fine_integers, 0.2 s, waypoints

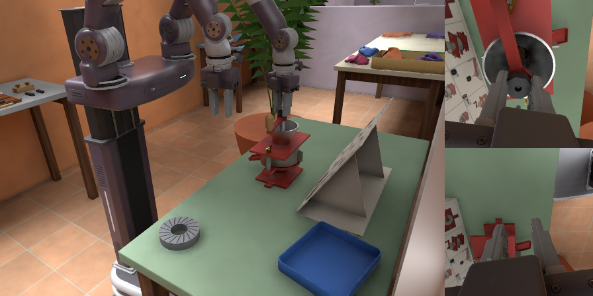R 396 -110 306, 1 0 -100, -100 -4 -1, 32. L 503 109 247, 0 0 -100, -89 45 0, 28. Base. Camera 804 -874 622, -43 79 -44, 89 46 -4
39614,-10984,30619,-22621,21728,-40,3203,50264,10948,24698,-16444,26767,-57,2839,0,0,0

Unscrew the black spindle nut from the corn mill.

39594,-10973,30630,-22621,21729,-44,3203,50235,10933,24707,-21450,22951,-45,0,4,-11,-1
